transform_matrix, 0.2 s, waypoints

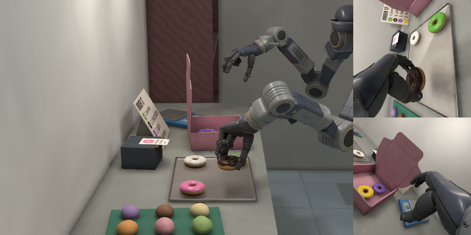R 491 -245 210, 42 18 -89, 81 37 46, 80, tips 15 -1 124, 24 94 126, 6 94 125, -10 40 66, -21 39 59. L 596 396 88, 35 16 -92, -49 87 -4, 61, tips 15 -9 124, 24 -86 126, 6 -84 125, -10 -41 59, -21 -41 53. Base. Camera 785 1883 618, -3 -97 -26, -100 4 -2
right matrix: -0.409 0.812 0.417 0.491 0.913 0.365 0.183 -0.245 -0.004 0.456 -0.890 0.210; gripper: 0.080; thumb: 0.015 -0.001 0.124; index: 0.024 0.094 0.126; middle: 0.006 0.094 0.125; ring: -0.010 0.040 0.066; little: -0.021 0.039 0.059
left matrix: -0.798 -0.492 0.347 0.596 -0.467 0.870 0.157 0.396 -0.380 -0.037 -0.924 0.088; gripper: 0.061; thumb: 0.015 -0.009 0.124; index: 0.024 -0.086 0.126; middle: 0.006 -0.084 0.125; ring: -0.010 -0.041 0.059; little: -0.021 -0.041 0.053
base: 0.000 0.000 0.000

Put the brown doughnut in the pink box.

right matrix: -0.409 0.812 0.417 0.491 0.913 0.365 0.185 -0.245 -0.002 0.456 -0.890 0.210; middle: 0.007 0.095 0.125
left matrix: -0.805 -0.485 0.343 0.595 -0.461 0.874 0.153 0.363 -0.374 -0.035 -0.927 0.091; gripper: 0.047; thumb: 0.015 -0.014 0.124; index: 0.024 -0.084 0.126; middle: 0.006 -0.081 0.125; ring: -0.010 -0.042 0.059; little: -0.021 -0.040 0.053
